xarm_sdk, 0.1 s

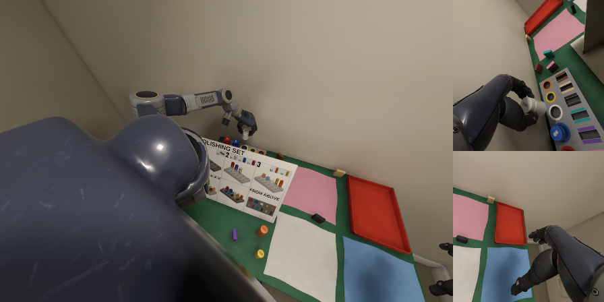R 461 -239 310, 0 0 -100, 100 0 0, 96, tips 15 -12 123, 21 106 124, 4 106 125, -13 107 122, -28 104 102. L 509 442 168, 12 9 -99, -67 75 -1, 27, tips 15 -26 124, 24 -67 125, 6 -67 125, -10 -43 56, -22 -42 51. Base. Head 52 52. Camera 80 60 737, 38 48 -79, 79 -62 0
right.set_servo_cartesian([460.8, -238.9, 309.8, -179.9, 0.0, 90.0])
right.set_gripper_position(850)
right.move_thumb(14.9, -12.0, 123.1)
right.move_index(21.1, 105.6, 124.2)
right.move_middle(3.9, 106.3, 125.3)
right.move_ring(-12.6, 106.7, 121.6)
right.move_little(-28.2, 104.4, 102.2)
left.set_servo_cartesian([508.5, 442.2, 167.9, -179.2, 8.3, -138.2])
left.set_gripper_position(235)
left.move_thumb(15.0, -25.6, 124.3)
left.move_index(23.9, -67.4, 125.4)
left.move_middle(6.2, -67.0, 124.9)
left.move_ring(-10.0, -42.9, 55.8)
left.move_little(-22.0, -42.3, 50.9)
base.move(0.0, 0.0, 0.0)
head.move(51.9, 52.1)

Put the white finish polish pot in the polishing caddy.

right.set_servo_cartesian([460.6, -238.9, 309.8, -179.9, -0.1, 90.0])
left.set_servo_cartesian([511.0, 443.0, 151.0, -179.3, 8.5, -138.2])
left.set_gripper_position(102)
left.move_thumb(16.7, -43.6, 119.3)
left.move_index(21.7, -56.3, 122.4)
left.move_middle(6.1, -59.7, 122.3)
left.move_ring(-10.1, -43.1, 55.7)
left.move_little(-21.5, -41.9, 51.1)
base.move(0.1, 0.0, 0.0)
